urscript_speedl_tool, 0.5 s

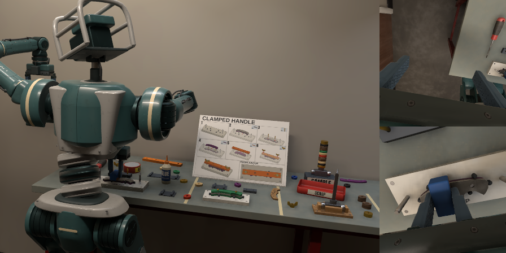R -284 538 1501, 0 100 1, 98 0 -18, 30. L -659 232 1696, 0 100 0, 98 0 -21, 110. Base. Camera 1388, 1 21 98, 100 -5 0

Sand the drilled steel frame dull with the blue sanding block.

speedl(in_tool([0.003, 0.052, -0.001, -0.06, -0.01, 0.00]), a=5) # right
rq_move(206) # right
speedl(in_tool([0.000, 0.000, 0.000, 0.00, 0.00, 0.00]), a=5) # left
rq_move(0) # left
set_base([0.000, 0.001, 0.001])
